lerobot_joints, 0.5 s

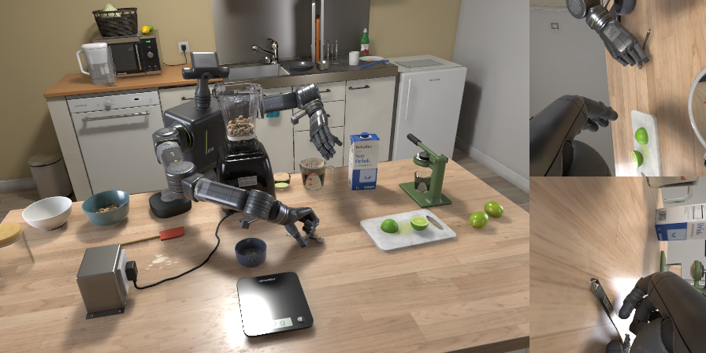R joints 98 38 -87 40 135 -65 -123, 728 -301 901, 64 10 -76, -16 99 0, 14, tips 17 26 106, 17 68 107, 6 44 74, -10 40 66, -22 39 59. L joints 111 20 -79 81 75 -55 -32, 655 -21 1074, 72 9 -69, -12 99 0, 96, tips 15 12 123, 22 -105 124, 4 -106 125, -13 -107 122, -28 -105 102. Torso joints 186. Camera 1213 -1174 1628, -53 72 -45, 82 57 -5
{"right_j1.pos": 98.3, "right_j2.pos": 38.1, "right_j3.pos": -86.8, "right_j4.pos": 39.8, "right_j5.pos": 134.7, "right_j6.pos": -64.9, "right_j7.pos": -122.5, "right_grip.pos": 15, "right_thumb_x.pos": 16.8, "right_thumb_y.pos": 26.4, "right_thumb_z.pos": 106.4, "right_index_x.pos": 17.2, "right_index_y.pos": 67.6, "right_index_z.pos": 107.4, "right_middle_x.pos": 6.0, "right_middle_y.pos": 43.6, "right_middle_z.pos": 74.1, "right_ring_x.pos": -9.7, "right_ring_y.pos": 39.8, "right_ring_z.pos": 66.1, "right_little_x.pos": -21.6, "right_little_y.pos": 39.4, "right_little_z.pos": 59.4, "left_j1.pos": 111.5, "left_j2.pos": 20.0, "left_j3.pos": -78.8, "left_j4.pos": 80.6, "left_j5.pos": 74.8, "left_j6.pos": -55.2, "left_j7.pos": -32.0, "left_grip.pos": 100, "left_thumb_x.pos": 15.2, "left_thumb_y.pos": 11.9, "left_thumb_z.pos": 122.8, "left_index_x.pos": 21.5, "left_index_y.pos": -105.2, "left_index_z.pos": 124.3, "left_middle_x.pos": 3.8, "left_middle_y.pos": -106.2, "left_middle_z.pos": 125.4, "left_ring_x.pos": -12.6, "left_ring_y.pos": -106.7, "left_ring_z.pos": 121.7, "left_little_x.pos": -28.2, "left_little_y.pos": -104.5, "left_little_z.pos": 102.1, "t1.pos": 186.4}

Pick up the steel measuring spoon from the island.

{"right_j1.pos": 98.0, "right_j2.pos": 38.0, "right_j3.pos": -86.6, "right_j4.pos": 39.3, "right_j5.pos": 134.7, "right_j6.pos": -65.0, "right_j7.pos": -122.9, "right_grip.pos": 15, "right_thumb_x.pos": 16.8, "right_thumb_y.pos": 26.3, "right_thumb_z.pos": 106.5, "right_index_x.pos": 17.2, "right_index_y.pos": 67.8, "right_index_z.pos": 108.3, "right_middle_x.pos": 6.2, "right_middle_y.pos": 43.7, "right_middle_z.pos": 73.9, "right_ring_x.pos": -9.7, "right_ring_y.pos": 39.8, "right_ring_z.pos": 66.2, "right_little_x.pos": -21.4, "right_little_y.pos": 39.6, "right_little_z.pos": 59.3, "left_j1.pos": 111.4, "left_j2.pos": 19.9, "left_j3.pos": -78.8, "left_j4.pos": 80.5, "left_j5.pos": 74.8, "left_j6.pos": -55.2, "left_j7.pos": -32.1, "left_grip.pos": 100, "left_thumb_x.pos": 15.3, "left_thumb_y.pos": 11.7, "left_thumb_z.pos": 123.2, "left_index_x.pos": 21.5, "left_index_y.pos": -105.4, "left_index_z.pos": 124.3, "left_middle_x.pos": 3.9, "left_middle_y.pos": -106.3, "left_middle_z.pos": 125.4, "left_ring_x.pos": -12.5, "left_ring_y.pos": -106.3, "left_ring_z.pos": 121.8, "left_little_x.pos": -28.1, "left_little_y.pos": -104.6, "left_little_z.pos": 102.1, "t1.pos": 186.3}
